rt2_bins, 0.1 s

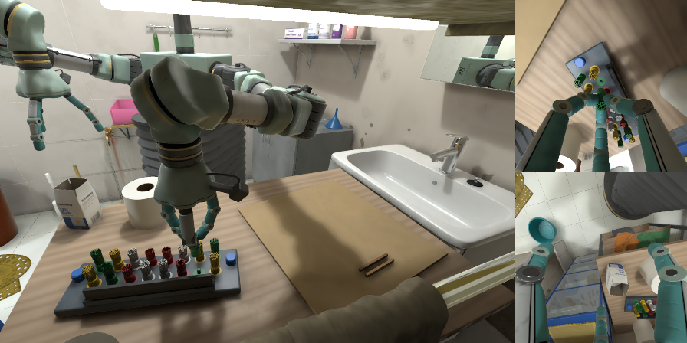R 449 -81 202, 0 0 -100, 0 100 0, 142, tips 0 -82 147, 71 41 147, -71 41 147. L 543 377 115, 0 0 -100, 84 55 0, 9, tips 0 13 146, 11 -6 146, -11 -6 146. Base. Camera 784 590 413, -81 -32 -48, -38 92 3

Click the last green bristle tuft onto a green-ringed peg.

0 128 128 128 128 128 128 0 128 128 128 128 128 128 128 128 128 128 128 126 128 128 128 223 128 128 128 128 128 128 128 128 128 128 128 128
